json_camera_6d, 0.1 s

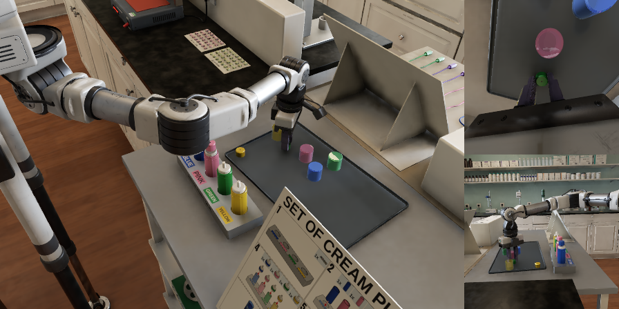R 151 -34 1172, 2 74 67, -36 63 -69, 24. Base. Camera 1654, -3 -74 -67
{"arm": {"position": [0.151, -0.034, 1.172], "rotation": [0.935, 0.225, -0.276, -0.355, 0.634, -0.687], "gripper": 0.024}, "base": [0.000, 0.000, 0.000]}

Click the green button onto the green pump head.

{"arm": {"position": [0.148, -0.058, 1.147], "rotation": [0.935, 0.225, -0.275, -0.355, 0.635, -0.686], "gripper": 0.014}, "base": [0.000, 0.000, 0.000]}
